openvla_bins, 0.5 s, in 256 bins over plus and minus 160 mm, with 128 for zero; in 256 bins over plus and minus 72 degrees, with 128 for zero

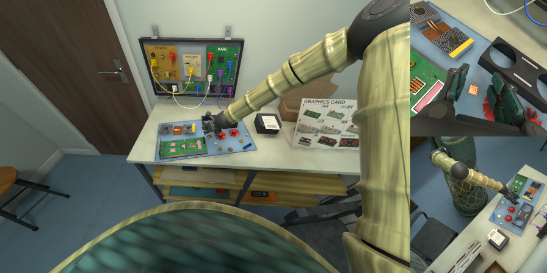R 24 -50 862, -29 12 95, 88 -35 32, 50. Camera 681, 0 -67 -74

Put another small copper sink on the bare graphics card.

128 138 139 128 128 128 59
